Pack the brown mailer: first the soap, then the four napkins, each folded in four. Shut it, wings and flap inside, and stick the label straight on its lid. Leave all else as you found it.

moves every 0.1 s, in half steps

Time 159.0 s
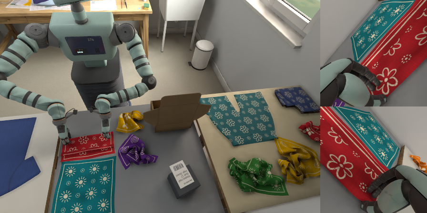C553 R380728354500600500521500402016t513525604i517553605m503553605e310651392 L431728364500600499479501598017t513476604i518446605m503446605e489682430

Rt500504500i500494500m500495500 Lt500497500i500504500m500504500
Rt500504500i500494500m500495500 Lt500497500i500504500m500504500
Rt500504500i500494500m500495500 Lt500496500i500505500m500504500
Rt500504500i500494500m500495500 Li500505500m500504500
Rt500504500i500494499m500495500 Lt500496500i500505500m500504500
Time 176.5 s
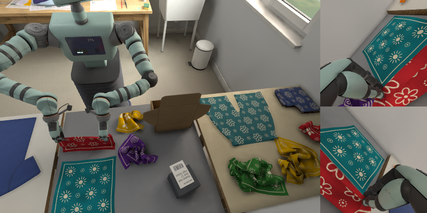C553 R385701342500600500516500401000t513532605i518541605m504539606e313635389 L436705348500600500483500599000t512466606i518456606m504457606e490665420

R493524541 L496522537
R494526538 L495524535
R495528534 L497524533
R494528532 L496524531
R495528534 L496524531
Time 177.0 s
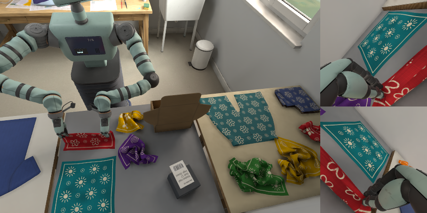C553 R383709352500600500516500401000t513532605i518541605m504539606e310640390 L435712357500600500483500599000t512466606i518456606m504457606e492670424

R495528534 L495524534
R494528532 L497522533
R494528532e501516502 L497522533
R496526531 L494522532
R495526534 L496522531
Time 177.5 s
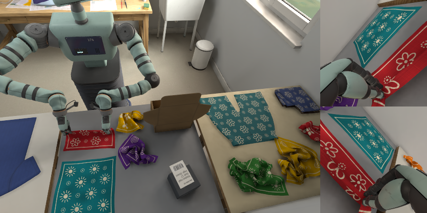C553 R381719361500600500516500401000t513532605i518541605m504539606e309645391 L433720366500600500483500599000t512466606i518456606m504457606e493675428

R495528534 L497520533
R494526532 L495520534
R495526534 L495520534
R495524534 L497520533
R495518527 L497516529
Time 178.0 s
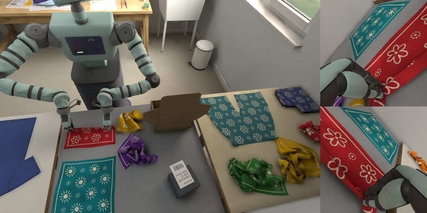C553 R380726370500600500516500401000t513532605i518541605m504539606e308651393 L432726374500600500483500599000t512466606i518456606m504457606e494680433

R497512520 L497512522
R498504511
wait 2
L501502502
R501500502
Rt501513496i499493497m500497498 Lt502485495i499510496m500505497
Rt500506497i500500499m500504499 Lt501495498i500502499m500498499
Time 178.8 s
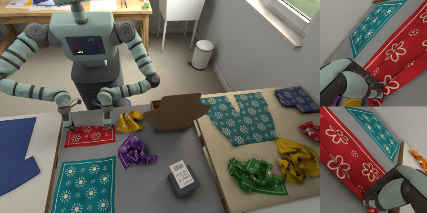C553 R380727372500600500516500401000t513532605i518541605m503539606e307653394 L431727376500600500483500599000t512466606i518456606m504457606e494682434

Rt500494499i500512501m500513501 Lt501510499i500489500m500487499
Rt500488500i499516501m500521502 L501502502t501517499i499483500m500484500
Rt500486500i499517500m500518500 Lt501520499i499482499m500485500
Rt500490500i499514499m500515499 Lt500517498i499483498m500488500
Rt500496500i499510498m500511498 Lt500509499i499487498m500491500
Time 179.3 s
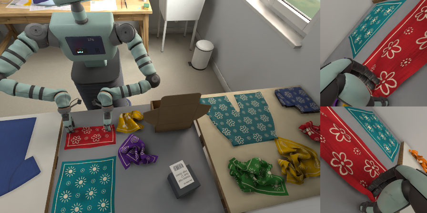C553 R380728372500600500516500401025t513520605i518559605m503558605e307653394 L431728377500600500483500599030t513483605i518439605m503441605e494682434

Rt500499500 Lt500502500m500493500
Rm500501500 Lt500498501i500500501m500494500
Ri501497501m500496501 Li501505501
Ri501495501m500495501 Lt500498500
Lm500499501
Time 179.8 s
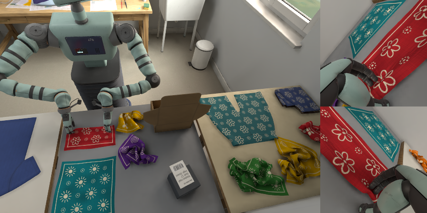C553 R380728372500600500516500401031t513519605i517563605m503562605e307653394 L431728376500600500483500599038t513485605i518435605m503434605e494682434

Ri500497500m500497500 Li500503501m500500501
Ri500498500 Lm500501501
R499488503 L501488502m500501501
R499468503e498476494 L501470502m500502500e505484490
R501452502m500501500 L501452502m500502500
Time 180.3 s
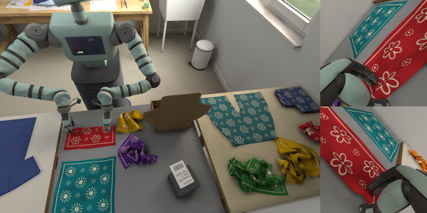C553 R380725372500600500516500401026t513519605i518559605m503558605e307651393 L431725376500600500483500599034t513484604i518438606m503435606e495680433

R500446500 L499446503i500499499
R501456502 L499456503m500501500
R501476502 L501476502
hold
hold
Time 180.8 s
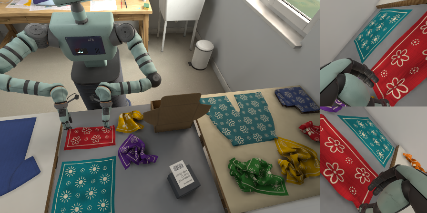C553 R380717372500600500516500401027t513519605i518559605m503559605e306645393 L431717376500600500483500599034t513484604i518437605m503437606e496677431

hold
hold
hold
L499496503
L498496501
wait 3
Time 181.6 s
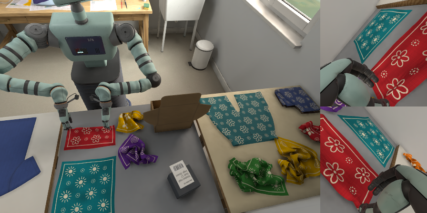C553 R380717371500600500516500401027t513519605i518559605m503559605e306645393 L431717376500600500483500599034t513484604i518437605m503437606e495677431

Re491528510
Re480560522
Re479578531
Re485582535
Re490582539
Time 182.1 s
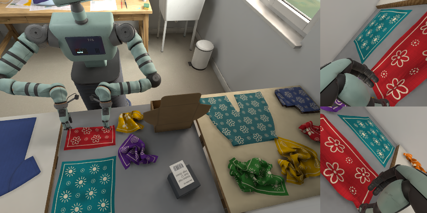C553 R380717372500600500516500401027t513519605i518559605m503559605e302660399 L431717376500600500483500599034t513484604i518437605m503437606e495677431

Re498584543
Re506586547
Re508562535
hold
hold
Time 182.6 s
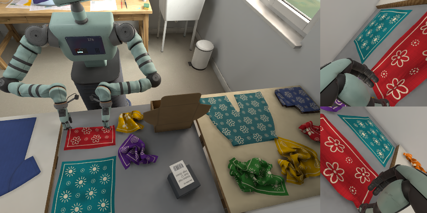C553 R380717372500600500516500401027t513519605i518559605m503559605e302677408 L431717376500600500483500599034t513484604i518437605m503437606e495677431

hold
R503496501500492500500i500501500 L499498496500508500500t500498500i500502501m500503500
R505496502500484500500 L496498489500518500500t500496499i500502500m500502499
R509496501498474501500 L493496479500528500500t501486498i500508499m500505499
R513496502498466501500 L490496476500534500500t500499500i500502500m500501500
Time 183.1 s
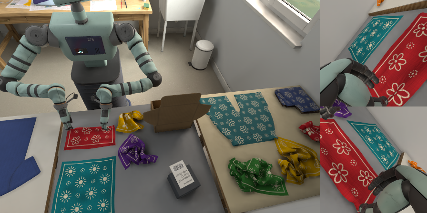C553 R381717371500600500528500404027t513519605i518560605m503559605e301675408 L430717373500600500496500600027t513480604i518440605m504439605e496675431

R515498501500464500500 L489496474500536500500t500492499i500507499m500504500
R515498501501462497500 L488498472498536501500t499505501i500498500m500500501
R517496500499462498500 L487498475498536501500i500498500
R517496500500464500500 L486496477500538500500
R517496500500464500500 L486496477501538502500m500499500
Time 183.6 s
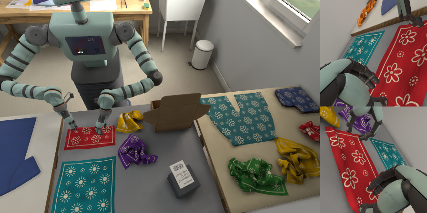C553 R386717371500600500562500422027t513519605i518560605m503559605e298671406 L426717365501600500534500594026t513480604i518441605m504441606e497670428

R520498502500462500500 L486496477501536502500
R522498501500462500500 L486496479500536500500t500501500
R521496499499464498500 L485496480498538501500
R521496499499464498500 L483498481498538501500
R522498501500464500500 L481496483500536500500
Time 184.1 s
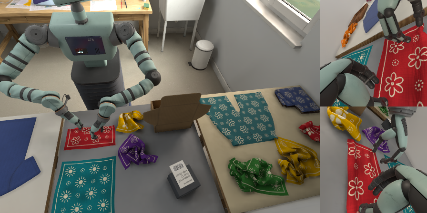C553 R391717371500600499585499448027t513519605i518560605m503559605e300667403 L422717359500600500564500577028t512481604i518441605m503440606e494666423

R523496500498464501500 L482496485497536499500
R528498501498464501500 L478500486496538499500
R532502501496464499500 L476502485496538499500
R536504500494464500500 L473506484495538498500
R535508498494464502500 L471508485495538498500
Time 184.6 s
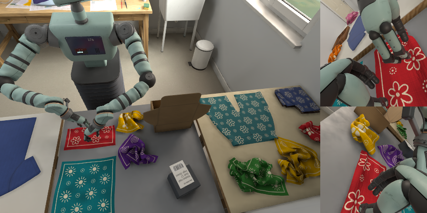C553 R400718370500600496598499480027t513519605i518560605m503559605e307665398 L415718354501600497587501549028t512481604i518441605m503440606e487665418

R535510498496464501500 L472510486495538498500
R532512500494464500500 L475512490495538498500
R526512502494466500500 L480512492495536498500
R518512502496470499500 L486512496495532498500
R509512501496476501500 L494512500495526498500
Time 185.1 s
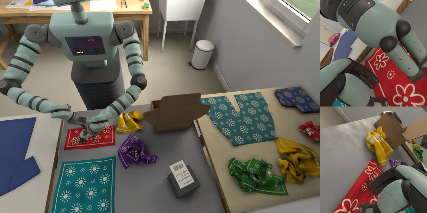C553 R407722369502600492599499511027t513519605i518560605m503559605e316667395 L410722351501600493598500518028t512481604i518441605m503440606e475667415

R503514503498486501500 L499514503497514499500
R501514502498496501500 L501514502
R501512502 L499510503
R501508502 L499506503
L501502504
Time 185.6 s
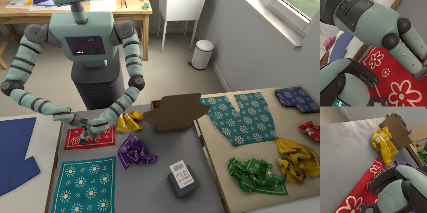C553 R407726369502600491599500515027t513519605i518560605m503559605e318669396 L409726351501600492599500515028t512481604i518441605m503440606e472669415

hold
hold
hold
R499502503 L501500502
R499506503 L501504502
R501506502 L499506503
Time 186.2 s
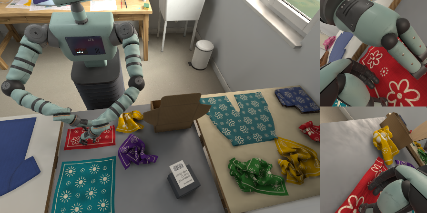C553 R407727369501600491599500514027t513519605i518560605m503559605e318670396 L410727351501600492599500515028t512481604i518441605m503440606e472670415

R501504502 L501506502
R501502504
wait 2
Li500500501
Rt500504499i500498500m500498500 Lt500498501i500501501m500503500
Rt500506500i500496500m500495500 Lt500495500i500504500m500506499
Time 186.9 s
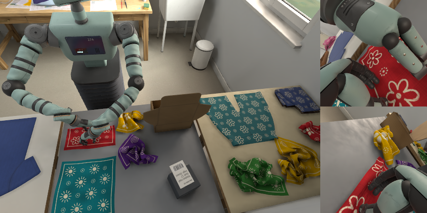C553 R407728370501600491599500514027t512519605i518559605m503559605e318670396 L410728351501600492599500515027t513481604i518441605m503441606e472670415

Li500505500m500506500
Ri500496500m500495500 Lt500494500i500506500m500505500
Rt501505500i500496500m500495500 Lt500495500i500505500m500505500
Rt501505500i500496500m500495500 Lt500496500i500506500m500505500
Rt501506500i500496500m500495500 Lt500495500i500506500m500505500
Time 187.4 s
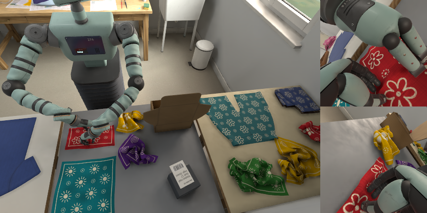C553 R407728370502600491599500514014t512526605i518554605m503551605e318670396 L410728351501600492599500515014t512474605i518447606m504449605e472670415

Rt500506500i500495500m500495500 Lt500495500i500506500m500505500
Rt500506500i500495500m500495500 Lt500494500i500507500m500505500
Rt500506500i500495500m500495500 Lt500494500i500507500m500505500
Rt501507500i500495500m500495500 Lt500494500i500507500m500505500
Rt501507500i500495500m500495500 Lt500493500i500508498m500506500
